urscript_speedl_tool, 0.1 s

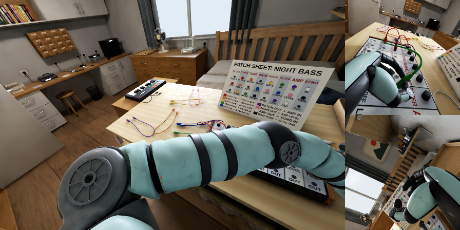R 470 132 12, -41 -23 88, 86 22 46, 12, tips 15 22 90, 14 57 91, 5 36 62. L 349 452 319, 26 46 85, 96 0 -29, 2, tips 15 -28 90, 17 -47 91, 6 -38 53. Base. Head 53 32. Camera 1332, -9 61 79, 99 15 0

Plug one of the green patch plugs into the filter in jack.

speedl(in_tool([0.000, 0.000, 0.000, 0.00, 0.00, 0.00]), a=5) # right
rq_move(216) # right
set_thumb([0.000, 0.000, 0.000]) # right
set_index([0.000, 0.000, 0.000]) # right
set_middle([0.000, 0.000, 0.000]) # right
speedl(in_tool([-0.012, 0.014, 0.030, 0.02, 0.18, 0.02]), a=5) # left
rq_move(255) # left
set_thumb([0.000, 0.000, 0.000]) # left
set_index([0.000, 0.000, 0.000]) # left
set_middle([0.000, 0.000, 0.000]) # left
set_base([0.000, 0.000, 0.00])
set_head([0.00, 0.00])
